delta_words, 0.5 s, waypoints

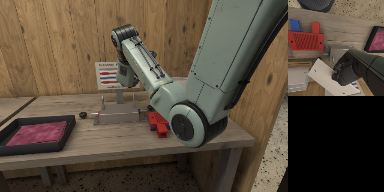R -34 199 730, 28 29 91, -43 89 -16, 0, tips 19 47 148, 26 64 149, 5 64 149, -16 63 144. Base. Camera 1261, 0 37 93, 100 0 0

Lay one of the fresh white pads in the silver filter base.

R left 61 down 34 near 24 tipaway 4 ccw 26 tipright 21 open 1t505534483i500482492m501492496r500499499 B500500500
